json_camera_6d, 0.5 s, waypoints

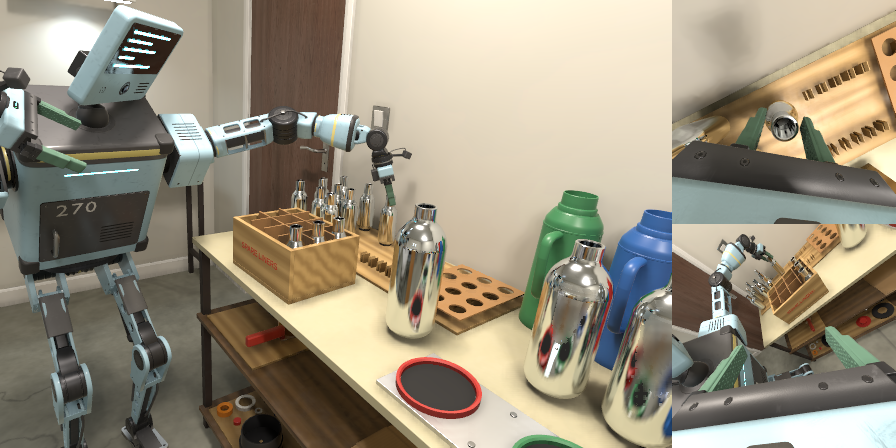R -476 -146 798, 54 29 79, 39 74 -54, 110. L 186 -81 1469, 25 93 28, -4 30 -95, 48. Base. Camera 542, 8 -95 -32
{"right": {"position": [-0.476, -0.146, 0.798], "rotation": [0.741, -0.605, -0.292, 0.393, 0.743, -0.542], "gripper": 0.110}, "left": {"position": [0.186, -0.081, 1.469], "rotation": [0.968, -0.225, -0.107, -0.035, 0.302, -0.953], "gripper": 0.048}, "base": [0.000, 0.000, 0.000]}

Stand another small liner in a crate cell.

{"right": {"position": [-0.476, -0.146, 0.798], "rotation": [0.741, -0.605, -0.292, 0.393, 0.743, -0.542], "gripper": 0.110}, "left": {"position": [0.185, -0.089, 1.465], "rotation": [0.968, -0.226, -0.107, -0.035, 0.301, -0.953], "gripper": 0.020}, "base": [0.000, 0.000, 0.000]}
